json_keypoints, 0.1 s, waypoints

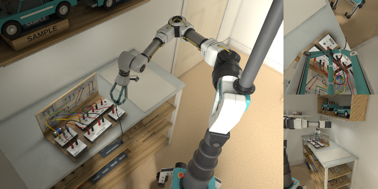R 558 -155 945, 14 18 -97, 11 97 20, 6, tips 0 -8 199, 10 6 199, -8 5 199. Base. Camera 284 821 2107, 9 -67 -73, -98 -19 4
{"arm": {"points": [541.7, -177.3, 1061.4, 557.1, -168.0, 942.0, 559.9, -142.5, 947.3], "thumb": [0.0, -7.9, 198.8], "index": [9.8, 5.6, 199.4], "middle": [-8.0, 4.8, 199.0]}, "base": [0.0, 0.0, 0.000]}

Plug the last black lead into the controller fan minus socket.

{"arm": {"points": [612.3, -231.9, 1046.3, 630.6, -213.8, 928.7, 632.3, -194.5, 933.6], "thumb": [1.0, 2.8, 194.9], "index": [-8.3, -4.4, 191.3], "middle": [6.8, -2.2, 193.0]}, "base": [0.0, -0.2, 0.000]}
